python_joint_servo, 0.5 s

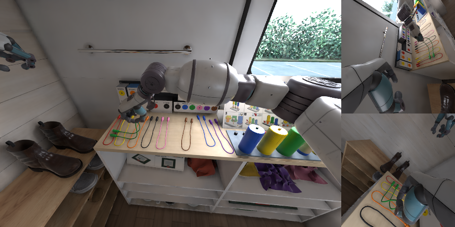R joints 126 25 -86 106 82 -57 -6, 683 163 107, 21 -2 -98, 8 100 -1, 0, tips 23 51 135, 27 67 136, 9 56 78. L joints 164 84 -100 99 106 -71 -53, 694 554 346, 44 25 -86, -51 86 -1, 16, tips 24 -33 133, 26 -84 135, 9 -54 93. Torso joints 288. Base. Head 0 35. Camera 263 0 454, 81 0 -58, 0 -100 0
right.servo_j([2.193, 0.431, -1.496, 1.852, 1.434, -0.989, -0.100])
right.gripper.move(0.000)
right.move_thumb(0.023, 0.051, 0.135)
right.move_index(0.027, 0.067, 0.136)
right.move_middle(0.009, 0.056, 0.078)
left.servo_j([2.863, 1.465, -1.749, 1.721, 1.849, -1.232, -0.923])
left.gripper.move(0.016)
left.move_thumb(0.024, -0.033, 0.133)
left.move_index(0.026, -0.084, 0.135)
left.move_middle(0.009, -0.054, 0.093)
torso.move(0.288)
base.move(0.000, 0.000, 0.000)
head.move(-0.002, 0.619)

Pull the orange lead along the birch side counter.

right.servo_j([2.099, 0.544, -1.553, 1.929, 1.351, -0.915, -0.132])
right.move_thumb(0.025, 0.057, 0.132)
right.move_index(0.028, 0.062, 0.133)
left.move_index(0.026, -0.083, 0.135)
left.move_middle(0.009, -0.054, 0.092)
